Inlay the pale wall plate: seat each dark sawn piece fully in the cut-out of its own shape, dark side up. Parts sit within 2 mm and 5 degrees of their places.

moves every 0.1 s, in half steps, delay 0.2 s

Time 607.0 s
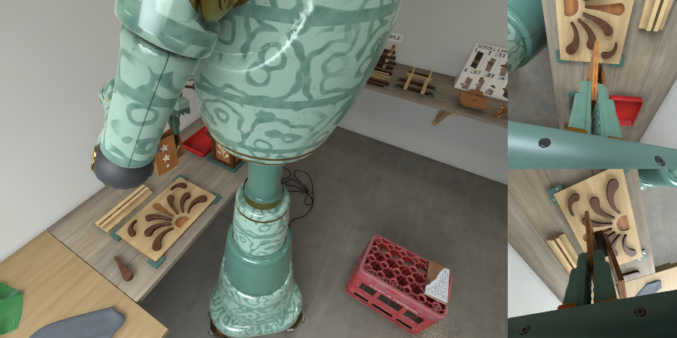C545 R441641427493599487577497436005e516587443 L430640406512597520423496564005e451579328

R496492508 L491492512
R491490512497496497500 L487488516
R487486516 L484484521503496503500
R482482521497496499500 L479482525
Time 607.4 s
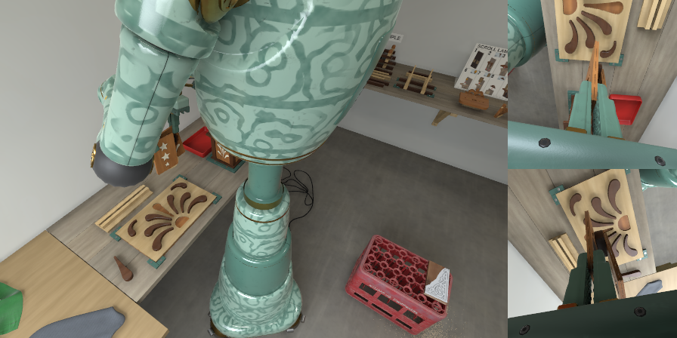C545 R440640428493599487577497436005e515587443 L429639407512597520423496564005e450579329

R479478525497496499500 L477478530503494501500
R475476530497494499500 L474474533
R474476533 L473474536501494504500
R474476533499496498500 L471474536
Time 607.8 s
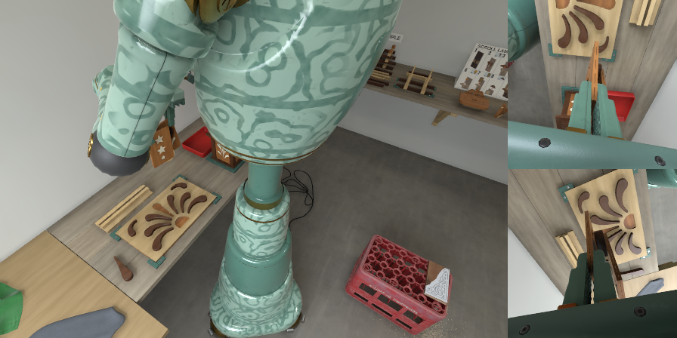C545 R436636433493599487578497438005e512586445 L425635412512597520422497562005e448578333

R474476533499494498500 L473474536503496501500
R474474533 L472474534503494501500
R474474533497494497500 L472472534
R474474533 L472472534501496504500
